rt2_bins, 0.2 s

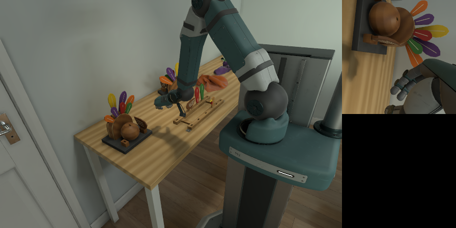R -65 -507 140, -61 -41 -68, 52 -85 4, 19, tips 16 30 124, 24 64 125, 6 64 125. Base. Camera 624 126 653, -65 -56 -52, -62 78 -7

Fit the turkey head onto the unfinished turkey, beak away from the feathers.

0 127 128 128 128 128 128 203 128 128 128 128 128 128 128 128 128 117 129 106
